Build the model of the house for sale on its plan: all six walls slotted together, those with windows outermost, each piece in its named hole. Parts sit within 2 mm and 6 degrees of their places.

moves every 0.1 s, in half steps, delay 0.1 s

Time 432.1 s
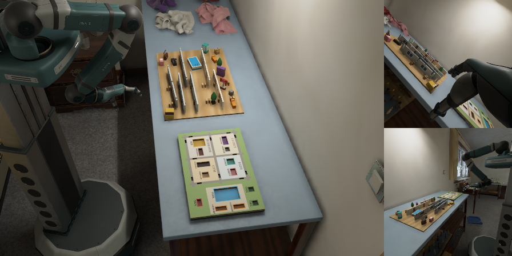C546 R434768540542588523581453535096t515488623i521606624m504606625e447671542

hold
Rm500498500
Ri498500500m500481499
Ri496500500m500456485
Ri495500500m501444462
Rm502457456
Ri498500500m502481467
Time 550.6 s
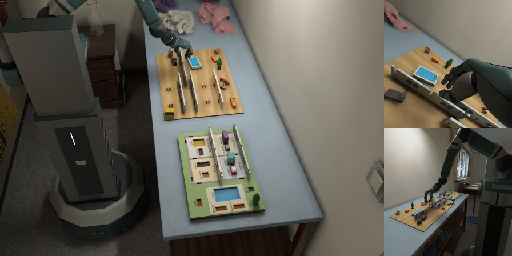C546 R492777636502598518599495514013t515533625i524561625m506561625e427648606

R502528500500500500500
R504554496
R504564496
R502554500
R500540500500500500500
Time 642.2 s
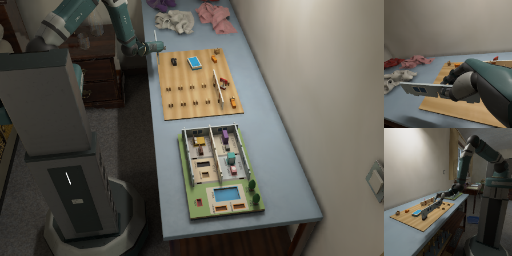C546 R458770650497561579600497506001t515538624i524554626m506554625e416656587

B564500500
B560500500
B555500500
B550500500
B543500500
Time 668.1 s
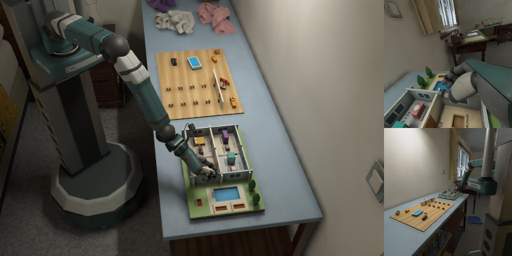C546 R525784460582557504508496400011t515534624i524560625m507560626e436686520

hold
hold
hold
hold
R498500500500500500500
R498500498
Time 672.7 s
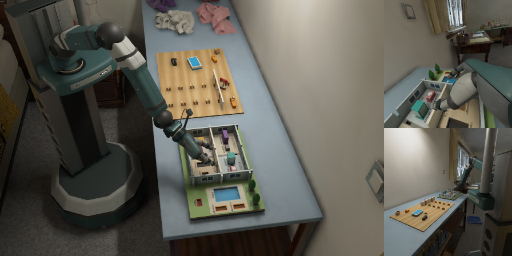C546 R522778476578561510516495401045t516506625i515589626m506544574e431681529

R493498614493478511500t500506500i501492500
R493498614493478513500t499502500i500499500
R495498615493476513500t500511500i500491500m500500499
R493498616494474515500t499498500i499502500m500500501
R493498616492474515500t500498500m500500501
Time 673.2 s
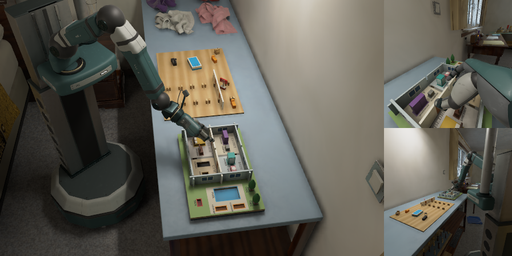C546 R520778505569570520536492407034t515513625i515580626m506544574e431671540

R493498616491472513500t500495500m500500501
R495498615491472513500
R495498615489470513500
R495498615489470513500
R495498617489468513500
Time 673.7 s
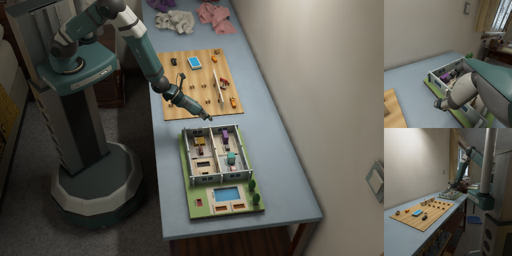C546 R517778534553580528558490419040t515509625i515584626m506544575e431664552

R493498618489468513500
R493496618489466513500
R493498618489466511500
R495498617487466512500
R493500618487464512500
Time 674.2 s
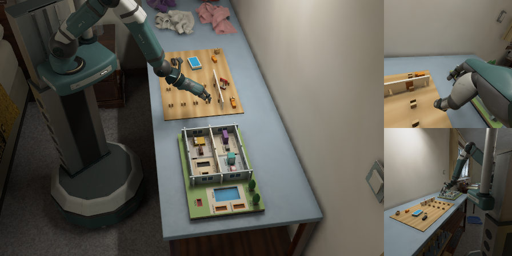C546 R515778563535588532580490441040t515509625i515584626m506544575e429659564

R493498618487464510500
R493496619489464509500
R493498619489464509500
R491498618489464507500
R491500618489464507500
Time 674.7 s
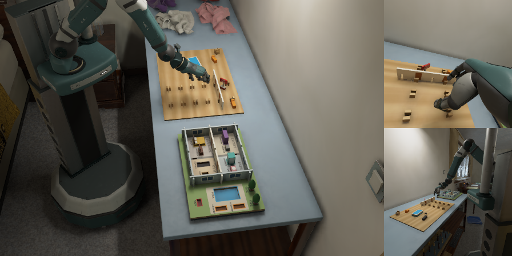C546 R512778591517594530595492469040t515509625i515584626m506544575e428657577

R491498620489466507500
R489500620489466507500
R489500618491466505500
R489502618490468503500
R489506618490468503500
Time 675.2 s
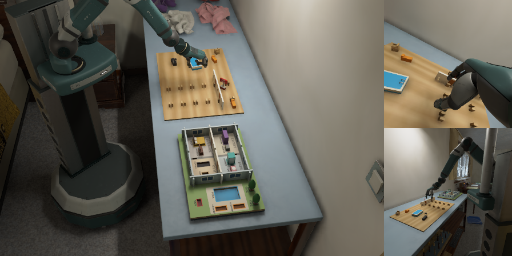C546 R510778620504597523600496500040t515509625i515584626m506544575e427659589

R489514618490470503500
R489522614492472503500
R488534610494474501500
R488550594496478500500
R491570565498486500500
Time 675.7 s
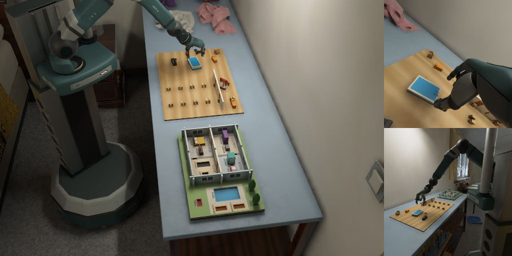C546 R507784648497599515597499525040t515509625i515584626m506544575e429666602

R496568537498492500500
R498540516
hold
hold
hold
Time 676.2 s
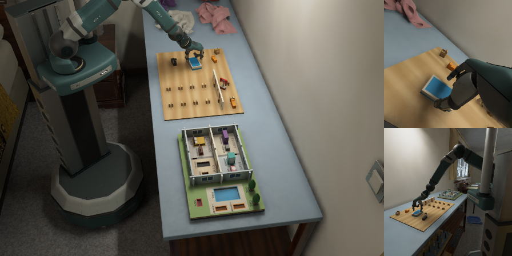C546 R507794655495599514595500531040t515509625i515584626m506544575e433675608

R500510498
R500520496
R500522498
R500518500
R500510500
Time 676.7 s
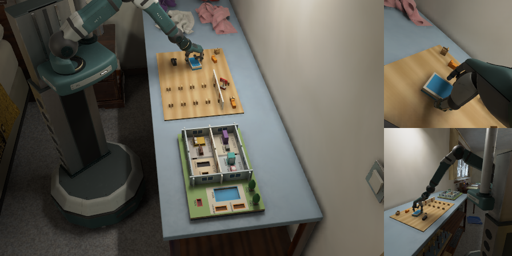C546 R507798655495599514595500530040t515509625i515584626m506544575e434677609

R500504498
hold
hold
Rt500506500i500496500
hold
Ri500496500
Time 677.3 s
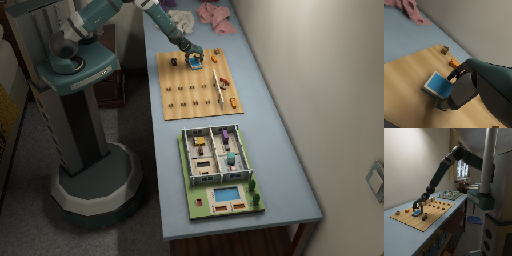C546 R507799655495599514595500530040t515509625i515584626m506544575e435678609

Rt500504500i500495500
Rt500499500i500499500m500500499
Rt500499500
R500500500502502500500m500500498
R500500498508510501500t500502500i500498500
R500500496517522504500
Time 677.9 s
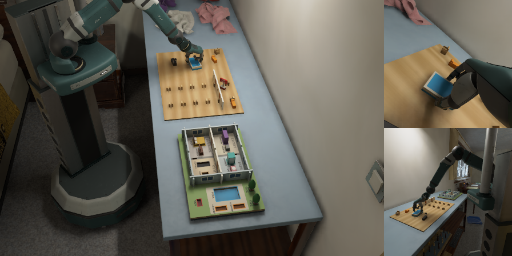C546 R507799655496599515596500529035t515513625i515581626m506544573e435678609

R500500496521528504500
R500502496523528504500
R497502494525528503500
R497502494524528501500
R497502494524526501500
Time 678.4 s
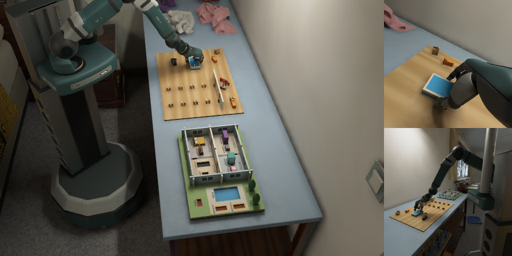C546 R506799655498594535600500506034t515513625i515580626m506544573e435678608

R497502494526524499500
R497502494528524499500
R497502494528524497500
R498504496530522497500
R498504496530520495500
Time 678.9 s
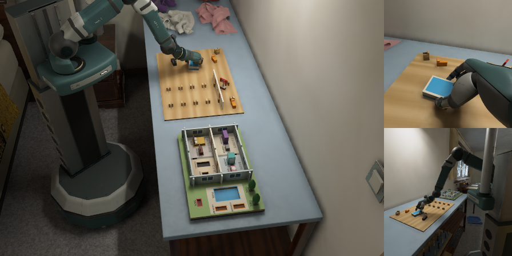C546 R506799654509583555599500484034t515513625i515580626m506544573e436679608

R496504496529518493500
R495504494529516493500
R498502496520510496500
hold
R500500500
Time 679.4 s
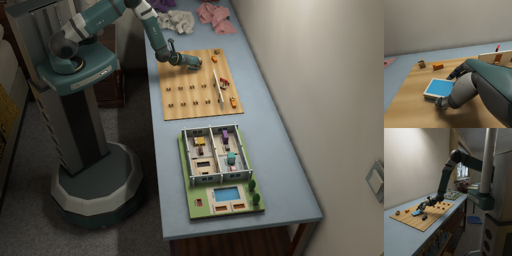C546 R506799654521569570596500471034t515513625i515580626m506544573e438683609

R500500500500500500500
hold
hold
hold
R502500500
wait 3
Rt500506499i501494499m500500499
R500496500t501512498i502488498m500500497
R500474498t501519497i502482497
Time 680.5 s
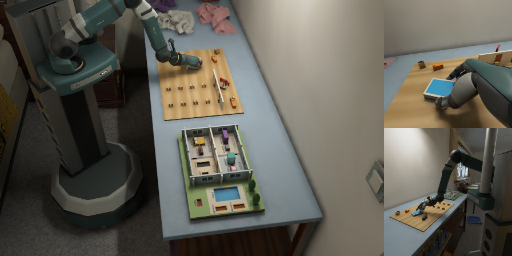C546 R506799654521569570596500471033t515514624i515579625m506544572e439684609

R501448492500502500500i502482497m500500497
R503428470500506500500t501520497i501481497m500500497
R506422443500510500500m500500497
R511432416500514500500t502520497m500500497
R513450400500518500500m500500497
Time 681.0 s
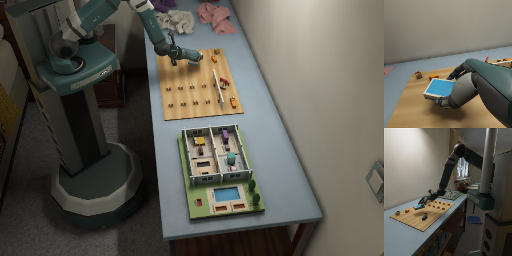C546 R507785646525569569594500466031t515515624i514578625m506544567e434673604

R514470390500520500500
R515480386500522500500i503481497m500500497
R515488384500522500500
R515494384500524500500
R515498384500524500500m500501499
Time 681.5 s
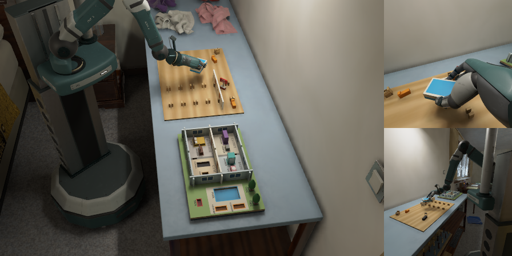C546 R511778618537569563586500450031t515515624i515578625m506544563e432664590

R517500381500524500500
R515500382500524500500
R515500382500524500500
R517500381498524500500
R517500381498522500500
